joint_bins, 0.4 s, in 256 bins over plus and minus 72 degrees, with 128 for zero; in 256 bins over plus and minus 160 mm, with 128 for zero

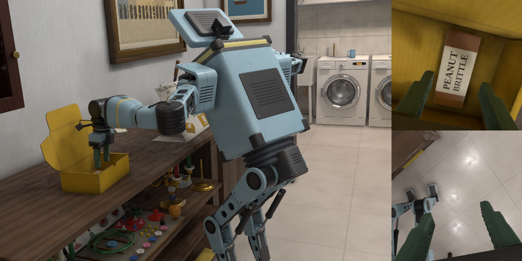R joints 123 82 -75 133 -74 107 -127, 334 -365 990, -7 -3 -100, 0 -100 3, 59. L joints 132 134 -100 121 -100 88 -160, 177 620 865, 9 5 -99, 54 -84 0, 57. Torso joints 376. Base. Camera -1193 1302 1344, 74 -63 -25, -66 -75 -5

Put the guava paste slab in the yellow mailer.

128 128 128 128 128 128 128 136 129 114 139 149 137 142 173 148 128 128 128 128
